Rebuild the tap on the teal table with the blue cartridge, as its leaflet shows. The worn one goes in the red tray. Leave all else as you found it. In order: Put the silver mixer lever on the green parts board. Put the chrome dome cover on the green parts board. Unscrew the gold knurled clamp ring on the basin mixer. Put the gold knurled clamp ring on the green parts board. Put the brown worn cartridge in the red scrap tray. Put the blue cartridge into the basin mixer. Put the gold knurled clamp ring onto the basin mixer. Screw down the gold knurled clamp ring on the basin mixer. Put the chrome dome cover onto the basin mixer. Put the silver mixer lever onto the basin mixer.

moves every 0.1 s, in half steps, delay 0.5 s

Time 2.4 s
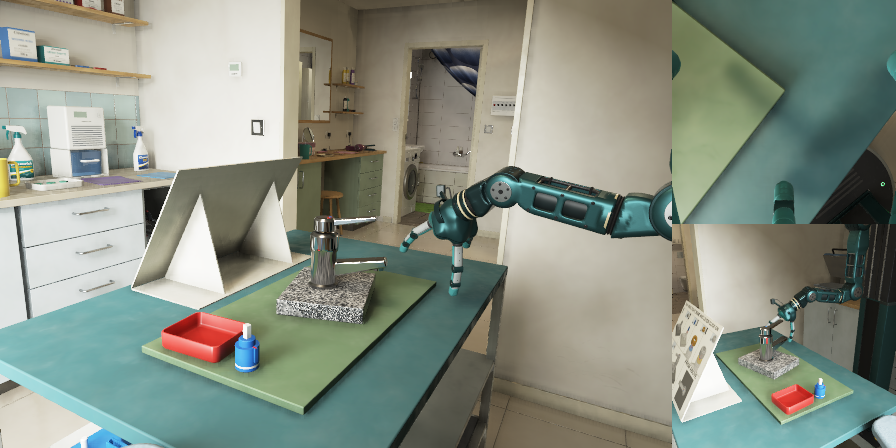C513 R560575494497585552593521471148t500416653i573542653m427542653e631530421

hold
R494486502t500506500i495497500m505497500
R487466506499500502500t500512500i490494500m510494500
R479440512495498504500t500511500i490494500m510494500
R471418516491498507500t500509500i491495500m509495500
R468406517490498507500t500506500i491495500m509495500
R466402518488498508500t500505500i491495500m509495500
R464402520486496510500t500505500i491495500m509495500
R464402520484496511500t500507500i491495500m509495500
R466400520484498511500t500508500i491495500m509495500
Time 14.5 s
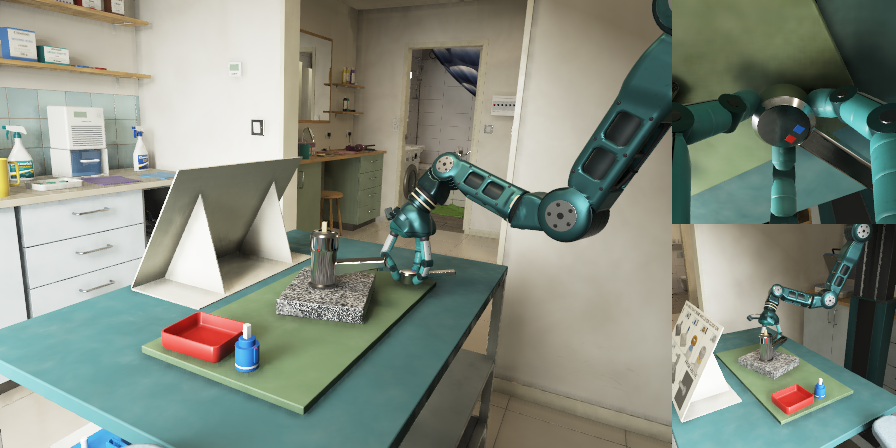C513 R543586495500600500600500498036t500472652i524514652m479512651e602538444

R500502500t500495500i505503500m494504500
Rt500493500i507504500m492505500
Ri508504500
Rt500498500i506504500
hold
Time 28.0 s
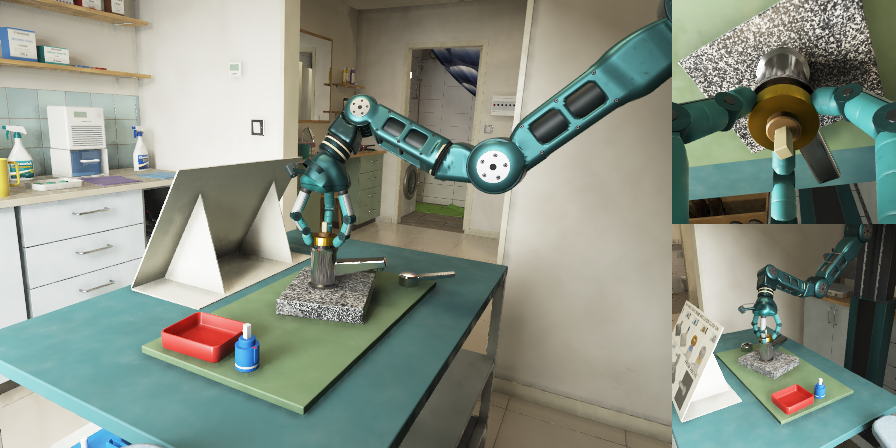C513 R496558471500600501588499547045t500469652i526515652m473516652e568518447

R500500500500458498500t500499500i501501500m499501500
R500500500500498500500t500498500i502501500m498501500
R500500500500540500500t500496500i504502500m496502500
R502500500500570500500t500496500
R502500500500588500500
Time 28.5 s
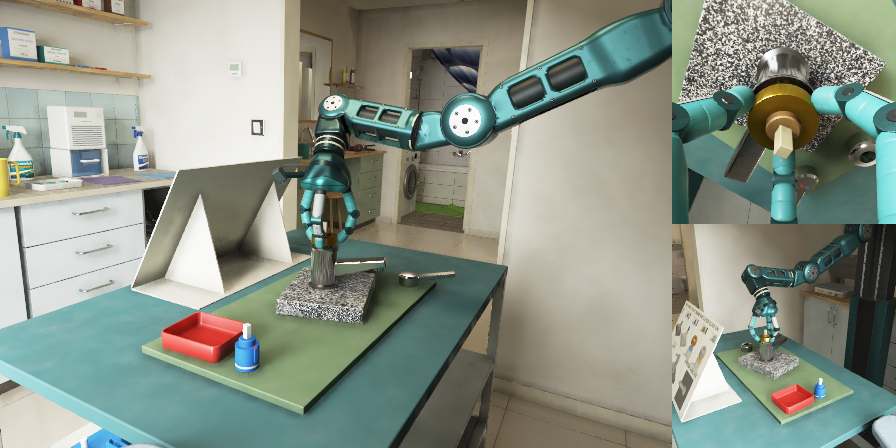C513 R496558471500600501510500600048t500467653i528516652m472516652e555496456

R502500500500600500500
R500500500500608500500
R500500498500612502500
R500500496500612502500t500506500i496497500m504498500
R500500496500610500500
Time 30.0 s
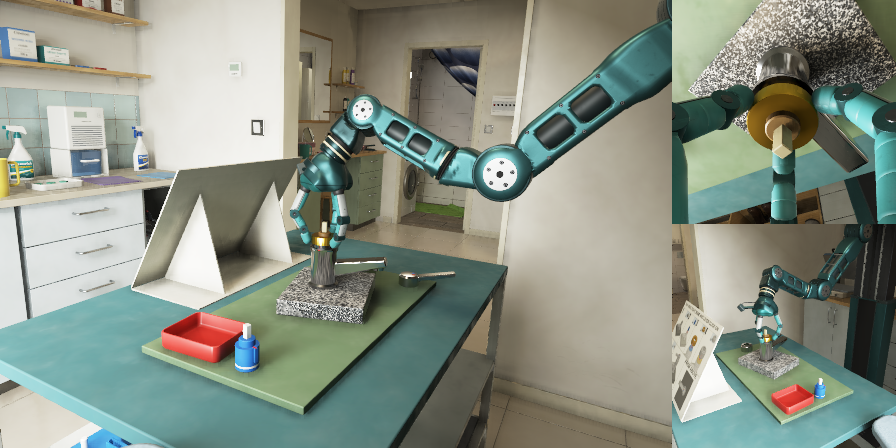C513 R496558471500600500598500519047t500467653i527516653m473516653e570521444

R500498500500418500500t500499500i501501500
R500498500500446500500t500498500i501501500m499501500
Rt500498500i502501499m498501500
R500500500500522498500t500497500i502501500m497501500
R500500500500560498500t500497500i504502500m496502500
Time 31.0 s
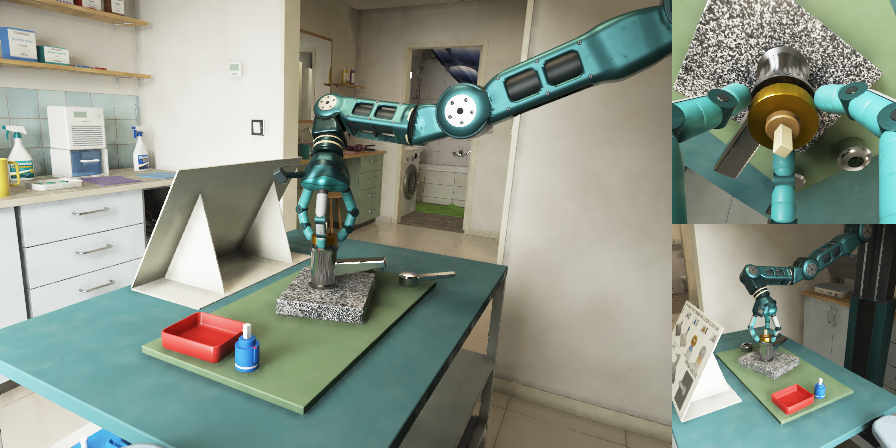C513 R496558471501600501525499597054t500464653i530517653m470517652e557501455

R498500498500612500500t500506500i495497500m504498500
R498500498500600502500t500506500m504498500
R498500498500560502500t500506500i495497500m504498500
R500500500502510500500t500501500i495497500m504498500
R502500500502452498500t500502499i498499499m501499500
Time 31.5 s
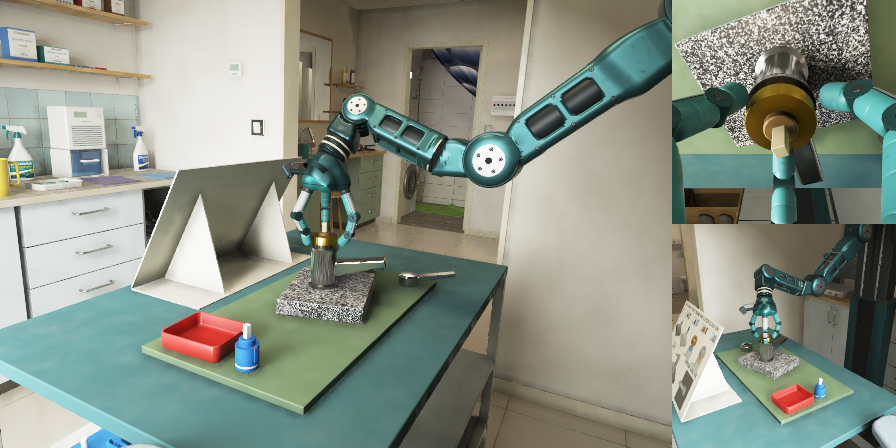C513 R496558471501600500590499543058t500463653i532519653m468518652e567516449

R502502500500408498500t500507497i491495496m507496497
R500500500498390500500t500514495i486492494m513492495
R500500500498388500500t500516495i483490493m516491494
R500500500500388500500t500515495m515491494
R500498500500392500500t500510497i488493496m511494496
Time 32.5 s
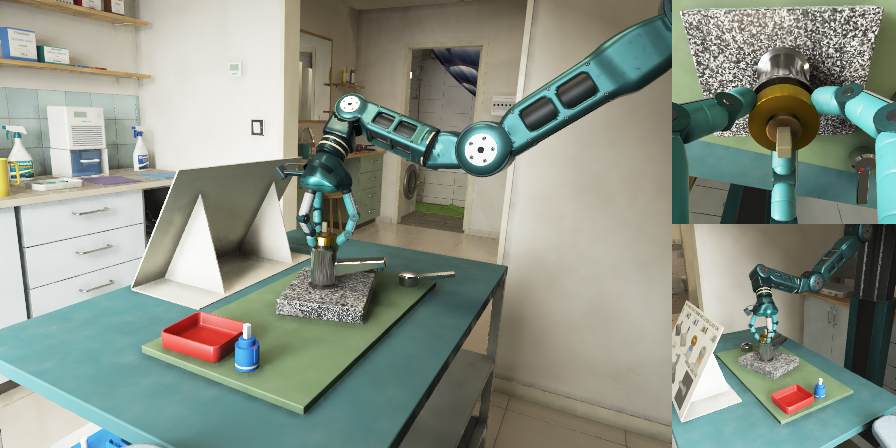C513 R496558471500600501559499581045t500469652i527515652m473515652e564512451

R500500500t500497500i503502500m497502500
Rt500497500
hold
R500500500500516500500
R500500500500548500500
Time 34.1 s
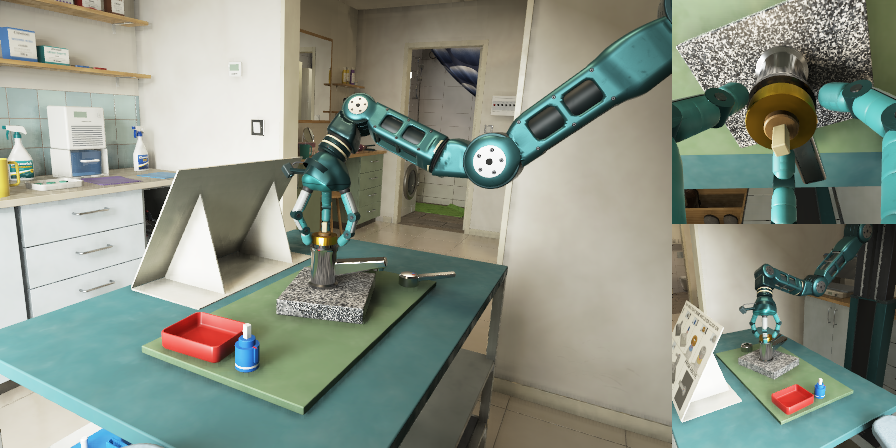C513 R496558471501600500591499541057t500463653i532518653m468518652e568518448

R500502502500394500500t500513496i486492494m512493495
R500500500498388500500t500516495i482490493m516491494
R500500500498388500500i483490493m515491494
R500500500498388500500t500513496i485491494m513492495
R500498500500398500500t500506498i493496498m506497498
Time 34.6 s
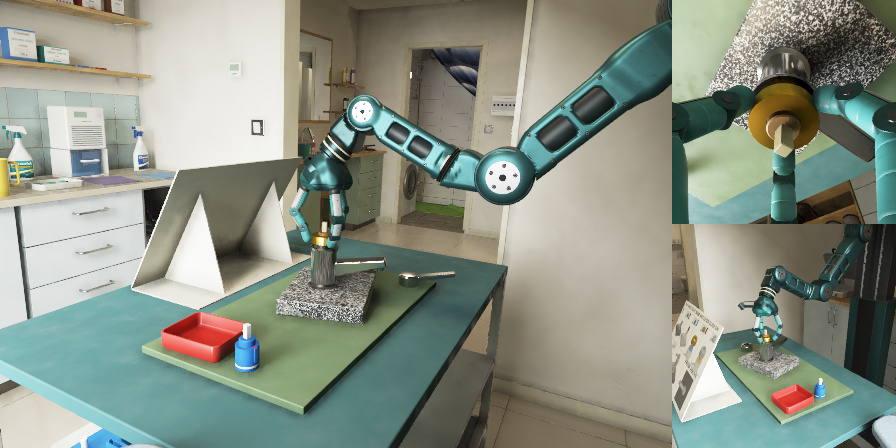C513 R496558470501600500600499503048t500467653i528516653m472516652e569521445

R500500500500410500500t500499500i501500500m499500500
R500500500500420500500t500499500
R500498500498450500500t500498500i502501500m499501500
R500500500500488498500t500498500i502501500m498501500
R500500500500532500500t500496500i503502500m497502500
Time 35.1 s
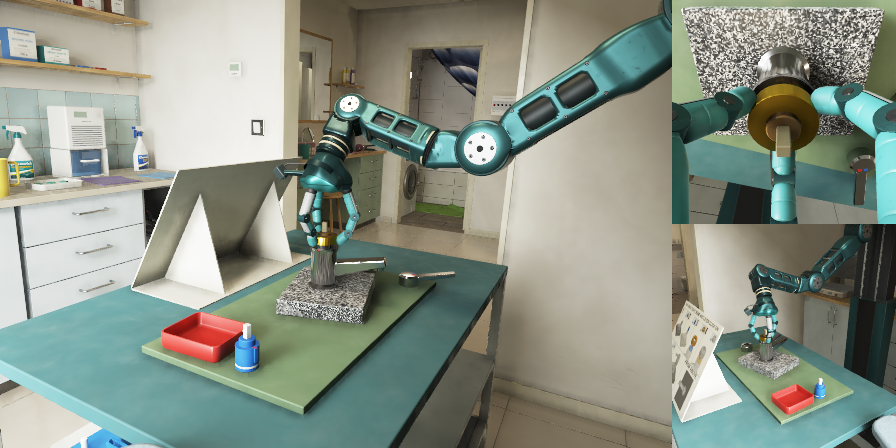C513 R496558471500600500549500587045t500469653i527515652m473515652e560506454

R500500500500566500500m497502500
R502500500500586500500m498501500
R502500500500600500500i501501500
R502500500500608500500
R500500498500610500500
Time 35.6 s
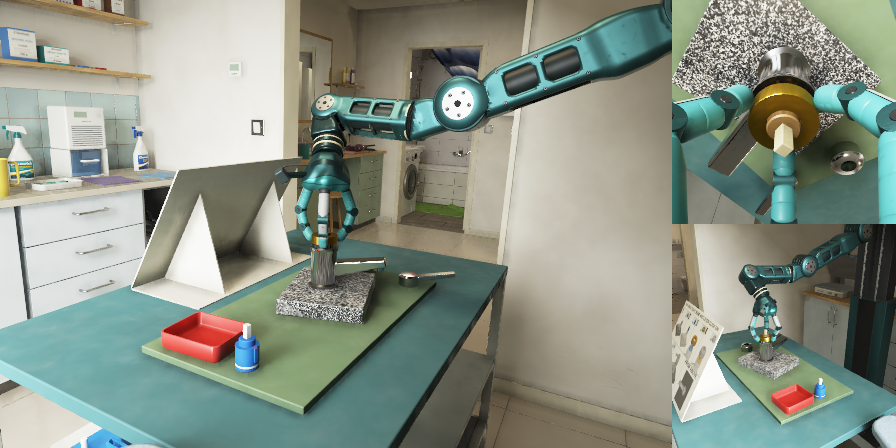C513 R496558471500600500508500600051t500466653i529517653m471517652e556498456

R500500498500610500500t500505500i496497500m503498501
R500500498500612500500t500506500
R498500498502594502500t500506500i495497500m504498500
R498500498502550502500t500500499i495497500m505497500
R500500498500498500500i495497500m501499500
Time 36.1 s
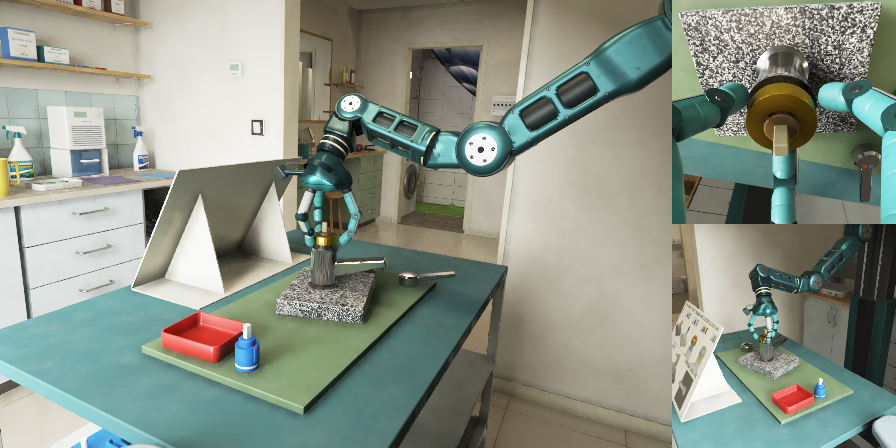C513 R496558471501600500582499557057t500463653i532518653m469518652e567517449

R502502500500442498500t500506499i494496498m506497498
R502502500500404498500t500512497i488493495m512493495
R500500500500390500500t500517495i483490492m517490492
R500500500500388500500
R500500500498388500500
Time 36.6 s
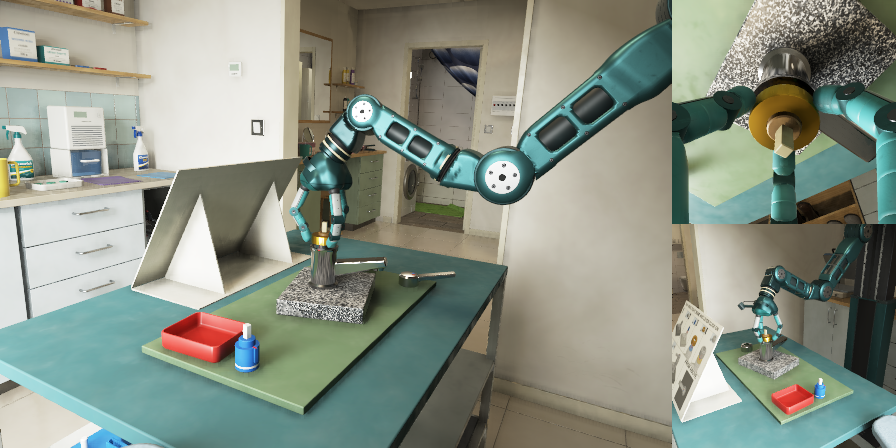C513 R496558471500600500599500488048t500467652i528516653m472516653e570522443

R500498500498392500500t500509497i490494496m510494496
R500498500498402500500t500501500i498499500m502499500
R500500500500412500500t500499500i501500500m499500500
R500500498500440500500t500499500i501501500m499501500
Rt500498500i502501500m498501500
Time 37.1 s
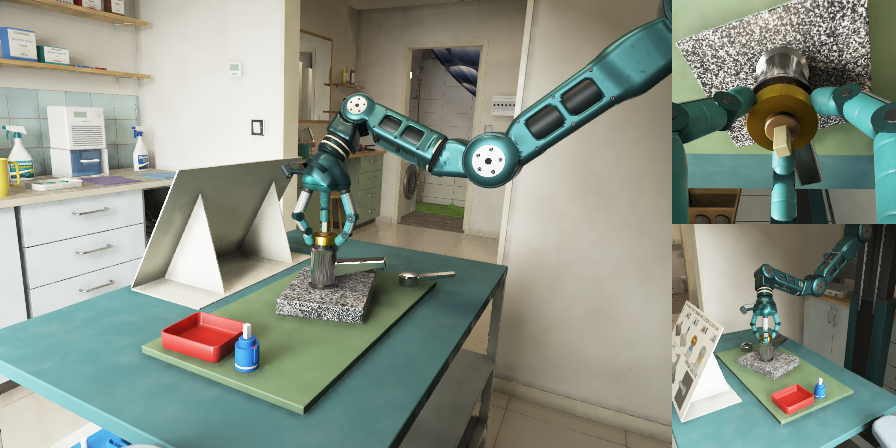C513 R496558471500600501578499562044t500468652i526515652m473515652e566515450

R500500500500518500500t500498500i502501500m498501500
R500500500500558500500t500496500i505503500m496502500
R502500500500580500500i504502500
R502500500500594500500m498501500
R500500500500606500500
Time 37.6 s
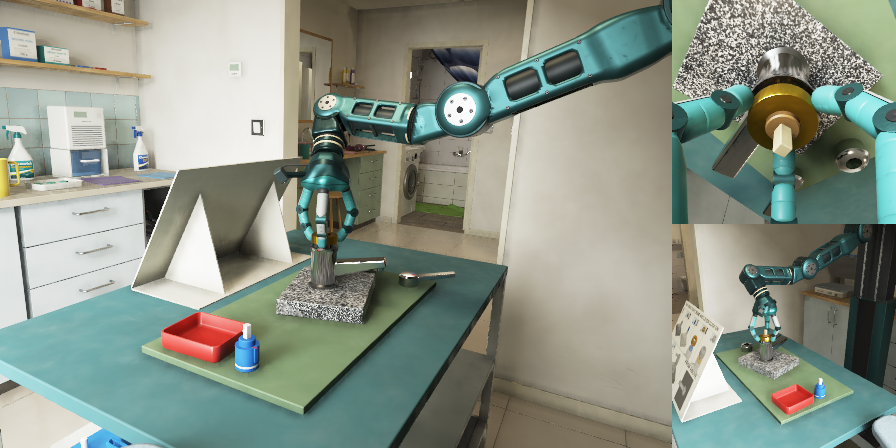C513 R496558471500600500507500600048t500467653i528516653m472516652e555495456

R500500498500610500500
R500500498500612500500t500503500i497498500m502499500
R500500498500612500500t500506500i495497500m504498500
R500500498502604500500i495497500
R500500498502564500500t500506500i495497500m504498500
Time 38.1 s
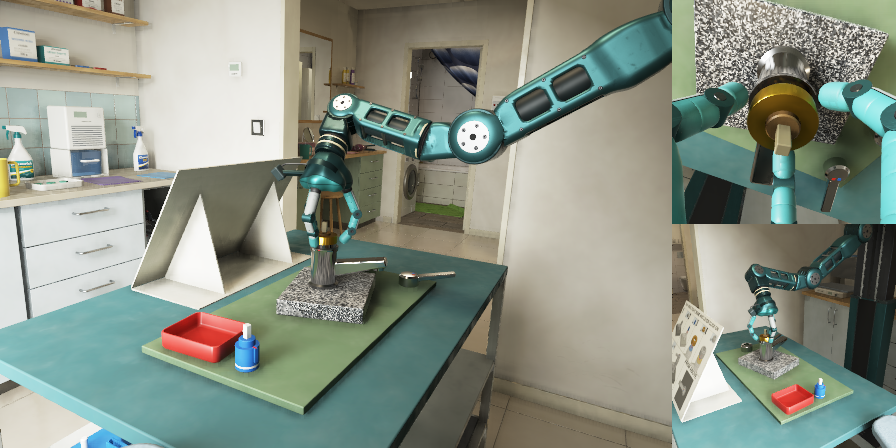C513 R496558471500600500555500583058t500462653i532519653m468518652e562509453

Rt500501499i495497499m504498500
R500500500500502500500t500502499i498499499m501500500
R500500500500500500500t500506498i492495497m507496498
Rt500512496i486492494m513493495
R500500500500492500500t500515495i482490492m518490492
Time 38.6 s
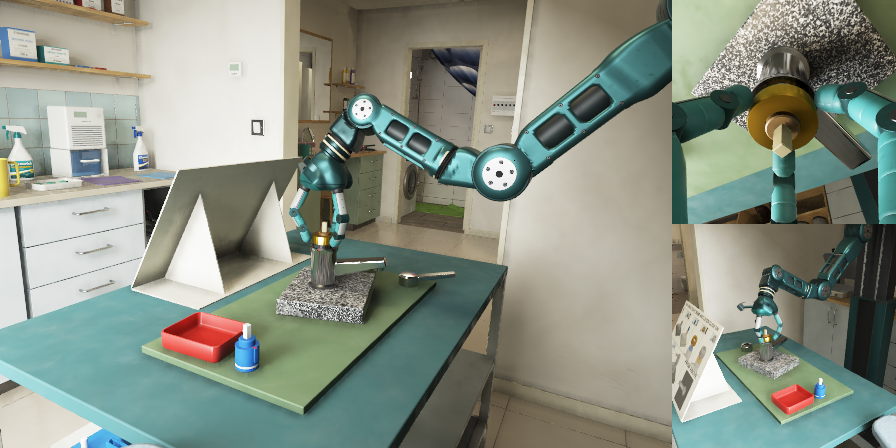C513 R496558471500600500599500490049t500467653i528516653m471517652e570522443

R500500500500454500500m517490493
R502500500500412498500
R502500500500392500500
R502500500498388500500
R502500500498388500500
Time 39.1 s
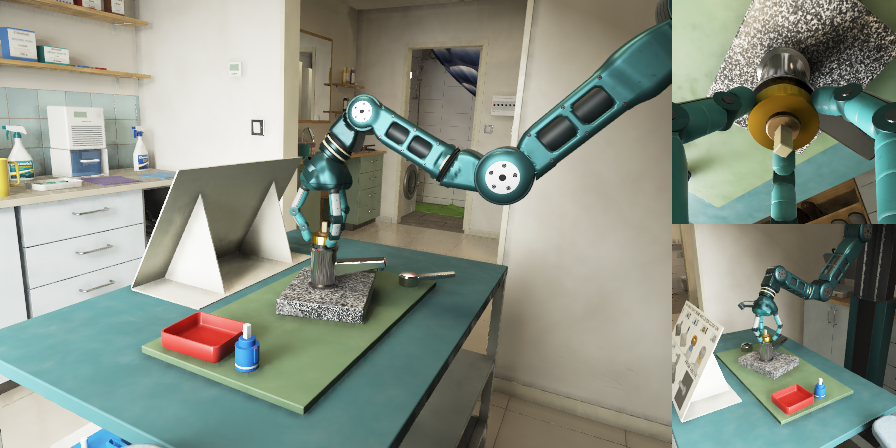C513 R496558471500600500599500487045t500469652i526515652m472516652e570522443

R500500500500390500500t500510497i487493496m512493496
R502500500500398500500t500503499i496497499m504497499
R500500500500410498500t500499500i501500500m499500500
R500500500500430498500t500499500
R502500500498464500500t500498500i501501500m499501500
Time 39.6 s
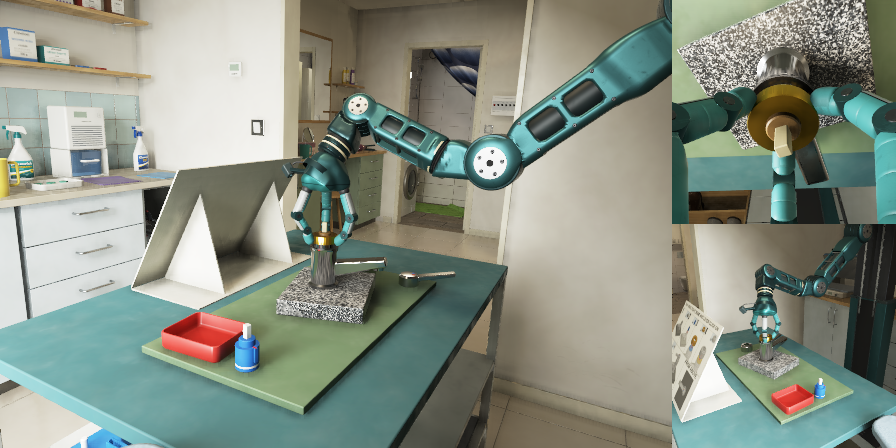C513 R496558471500600500576500566044t500469652i526515652m473516652e564512451

R500500500500506500500t500498500i502501500m498501500
R500500500500550500500t500496500i503502500m497502500
R502500500500576500500m498501500
R502500500500594500500t500498500i503502500
R500500500500606500500m499501500
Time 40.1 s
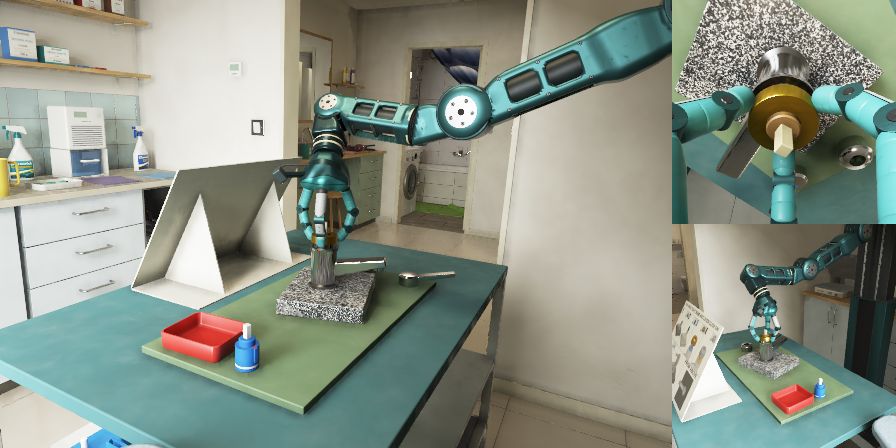C513 R496558471500600500505500600048t500467652i528516653m472516652e554494456

R500500498500610500500
R500500498500610500500t500502500i498499500m501499500
R500500498500610502500t500505500i495497500m504498500
R500500498502608502500
R500500498502574500500t500505500i495497500m504498500
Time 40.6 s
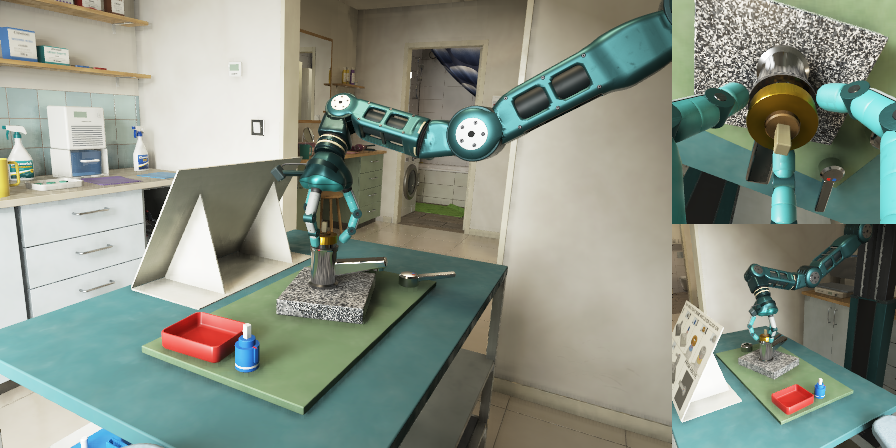C513 R496558471501600500561499579056t500463652i531518653m469518652e564512452

Rt500499500i495497500m504498500
R500502500500468500500t500502499i497498499m502499499
R500502500500418500500t500507498i491495496m508495497
R500500500500394500500t500513496i485491494m513492495
R500500500500388500500t500515496i483490493m516491494
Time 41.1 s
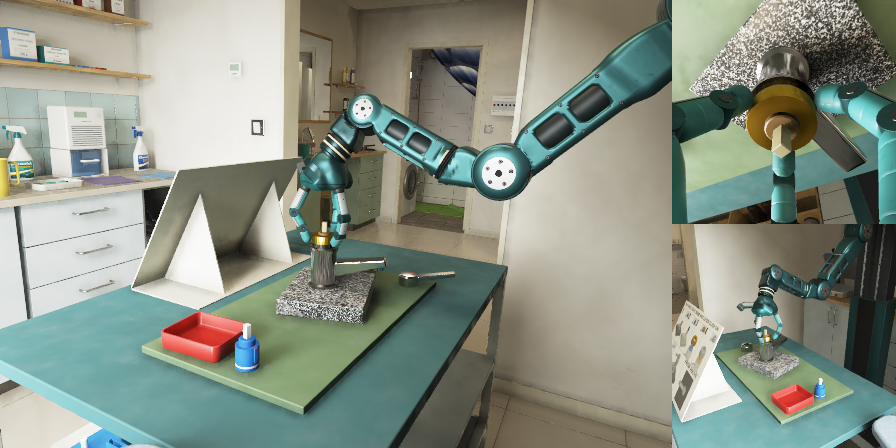C513 R496558471500600500600500492049t500467653i528516653m471517652e570522443

R500498500498388500500t500514495m515491494
R500498500498390500500t500512496i486492494m512493495
R500498500500398500500t500505498i494496498m505497498
R500498500500408500500t500499500i501500500m499500500
R500498500500422500500t500499500
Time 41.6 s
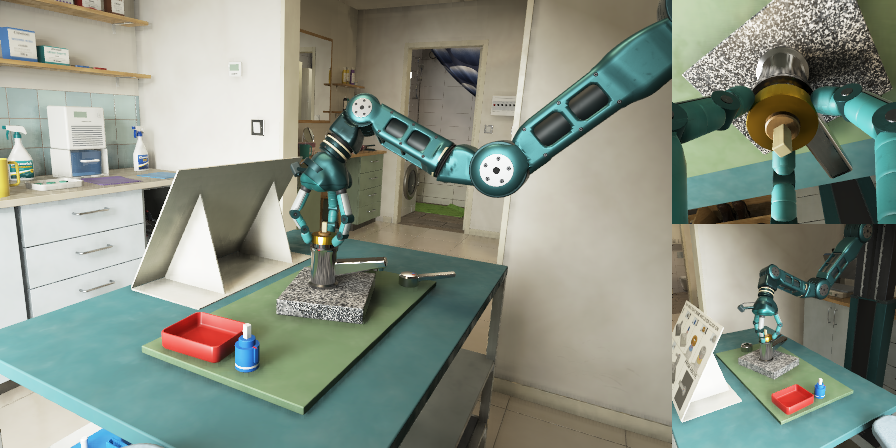C513 R496558471500600501594500535045t500468652i526515652m473515652e568519447

R500498498500456500500t500498500i501501500m499501500
R500500500500498500500t500498500i502501500m498501500
R500500500500542500500t500496500i503502500m497502500
R500500500500572500500t500498500
R502500500500590500500i503502500m498501500
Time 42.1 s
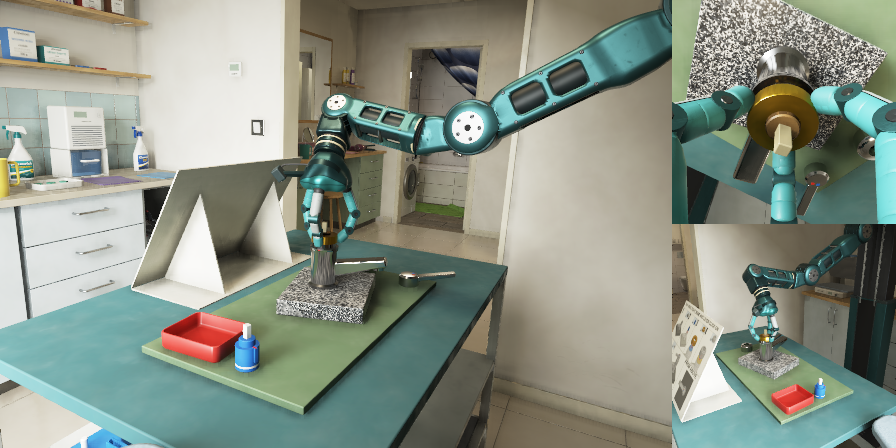C513 R496558471500600500524500597047t500467652i527515652m473516652e558501455

R502500500500604500500
R502502498500610500500m499501500
R500502498500612500500i499499500m500500501
R500500498500610500500t500505500i495497500m504498500
R500500498500610500500
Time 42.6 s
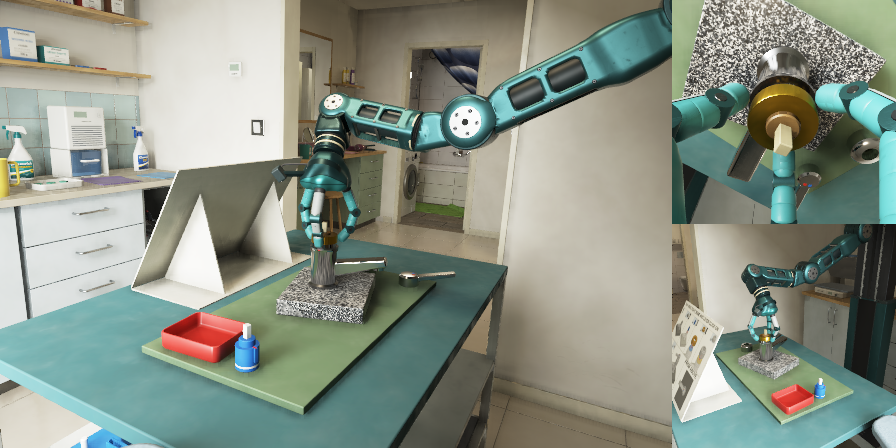C513 R496558471500600500540500591055t500463652i531518653m469518652e561507453

R500500498500582502500t500505500i495497500m505497500
R498500498502538502500t500499500i495497500m504498500
R500500500502480500500t500501500i499499500m501500500
R502500500500426498500t500506498i492496497m507496497
R500500502500396498500t500512497i486492494m513493495
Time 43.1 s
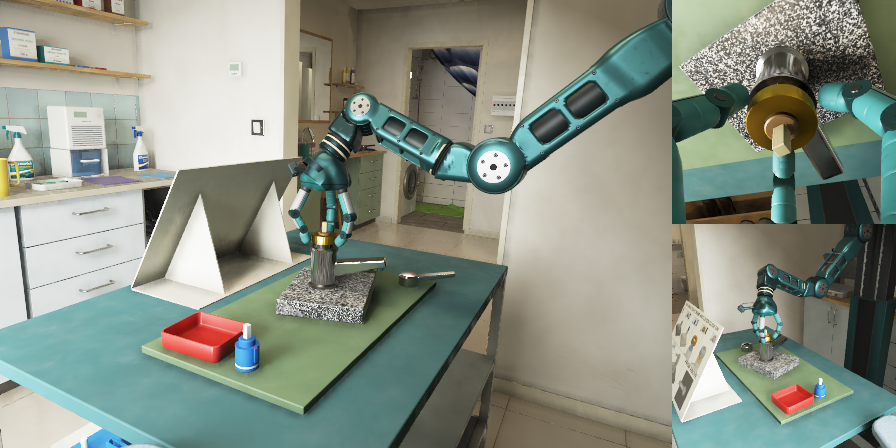C513 R496558471501600500599499513052t500466652i530517653m470517653e570521444

R498500502500390500500t500515495i482490492m516491493
R498500500498388500500
R500500500498388500500t500513496i484491493m515491494
R500498500498394500500t500506499i492495498m507496498
R498498500498406500500t500499500i500500501m499500500
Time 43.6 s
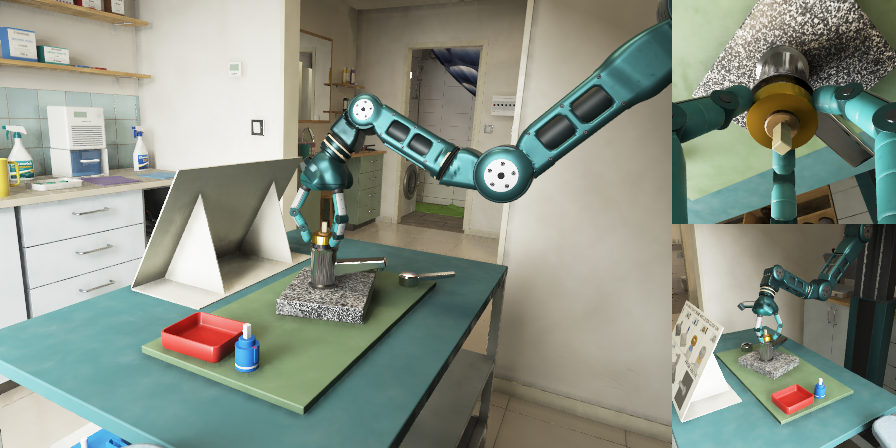C513 R496558471501600500598499521046t500467652i527516653m473515652e568519447

R498500500500418500500t500499500i501501500
R500500498500450500500t500498500i501501500m499501500
R502498498500482500500t500498500i502501499m499501500
R500498500t500497500i503502500m497501500
Rm497502500
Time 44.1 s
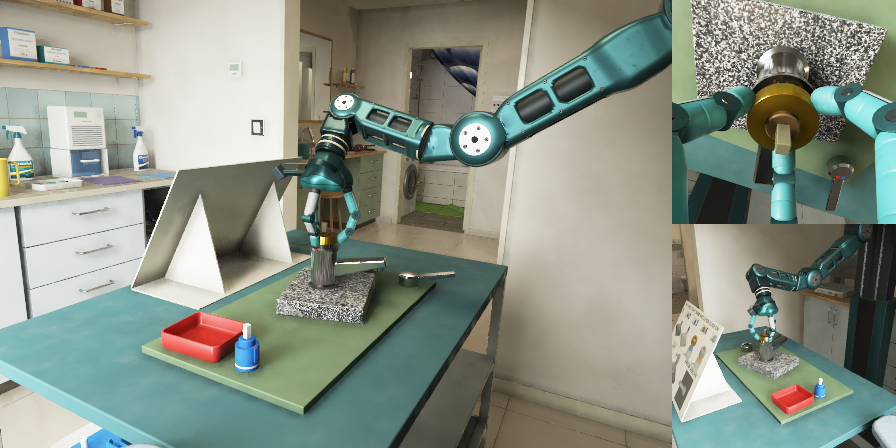C513 R496558471500600500534500594046t500468653i527515653m473515652e558502455

R500500500i503502500
R500502500500506500500
R500500500500536500500
R500500500500568500500
R502500500500588500500
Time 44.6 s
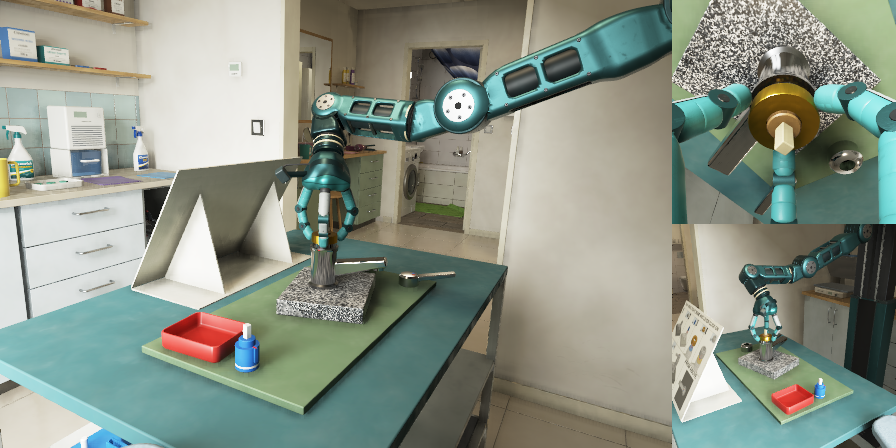C513 R496558471500600500504500600052t500465653i529517653m471517652e554495456

R502500500500600500500
R502500500500608500500
R500500498500610500500
R500500498500612500500t500505500i495497500m504498500
R500502498500612500500
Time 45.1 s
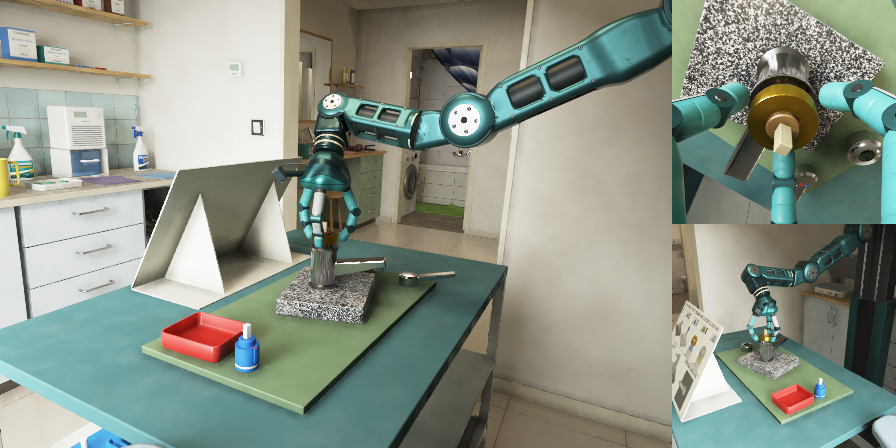C513 R496558471500600500537500593057t500463653i532519653m468518652e561507454

R500500498500590502500t500505500m504498500
R498500498502546502500t500500499i495497500m504498500
R500500500502492500500t500499500i495497500m500500501
R502500500500436498500t500504499i496498499m503498499
R500502500500402498500t500510498i490494496m510494497
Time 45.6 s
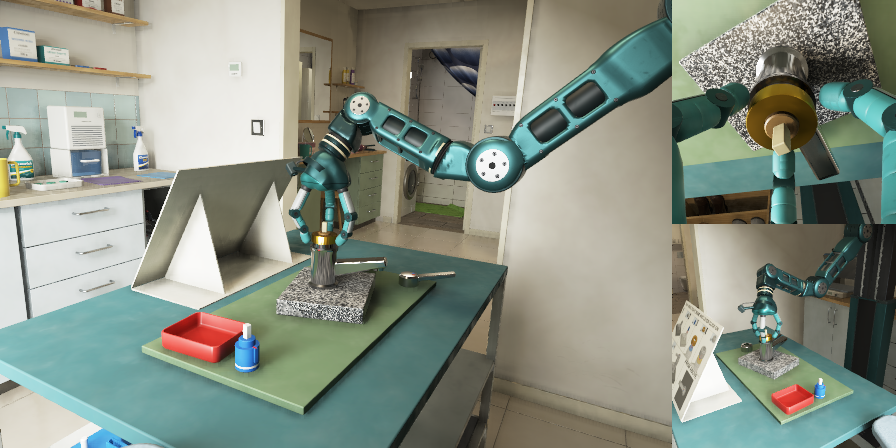C513 R496557471501600500599499517053t500466653i530517653m470517652e569521445

R498500500498390500500t500516495i485491493m516491493
R500500500498388500500t500516495i484491493m516491493
R500500500500388500500
R500498498500392500500t500508498i491495497m509495497
R500498500498402500500t500501500i499500500m501500500
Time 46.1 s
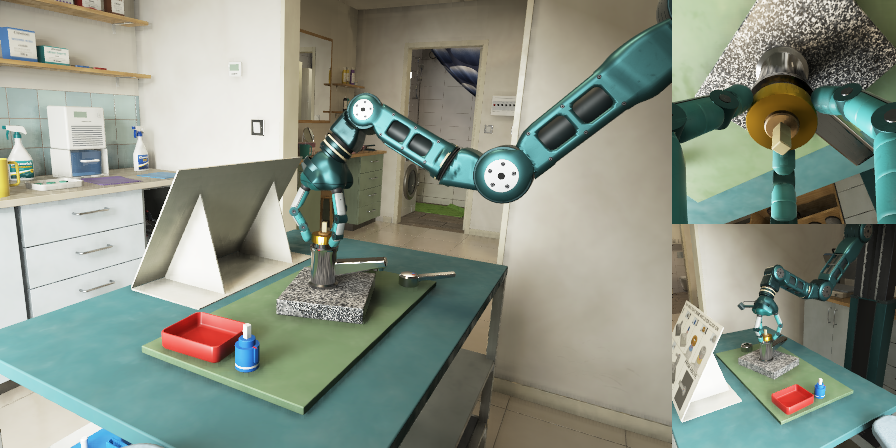C513 R496557471501600501599499517047t500467653i526515653m472516653e569519446

R500500500498414500500t500499500i501500500m499501500
R500500498500444500500t500498500i501501500m499501500
Rt500498500i502501500m498501500
R500500500500524500500t500497500i502501500m498501500
R502500500500562500500i505503500m496502500
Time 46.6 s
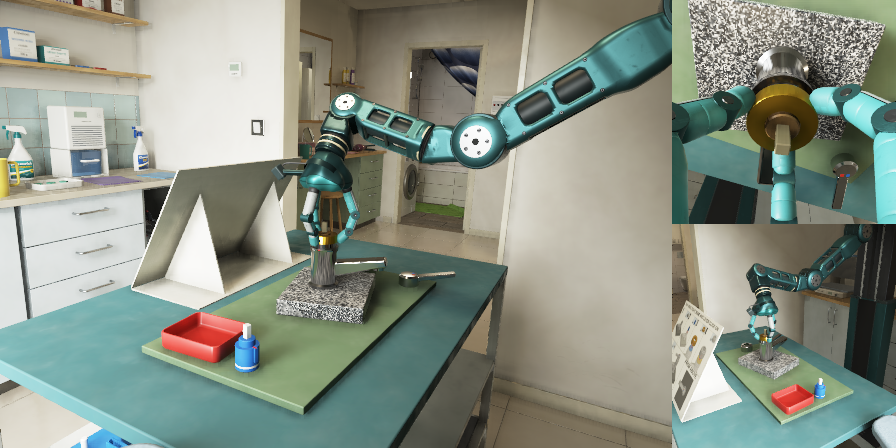C513 R496558471500600501546499589045t500468653i526515652m473515652e561507454

R502500500500586500500i504502500
R500500500500600500500m498501500
R500500500500608500500
R502500498500610500500
R500500498500610500500t500505500i496498500m503498500
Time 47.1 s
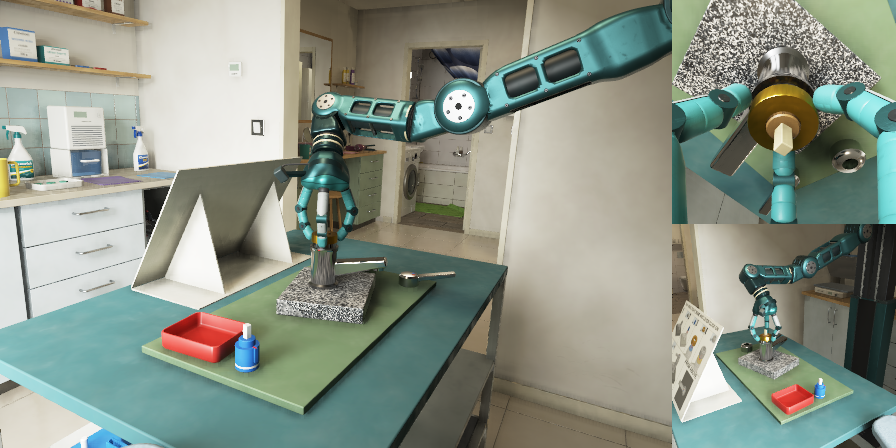C513 R496557471500600500512500599051t500465653i528516653m471517652e556497456

R500500498500610500500t500506500i495497500m504498500
R500500498500598502500t500506500i495497500m504498500
R498500498502556502500t500501499i495497499m504498500
R500500500502504500500i495497499m504498500
R502502500500446498500t500504499i497498499m502499499
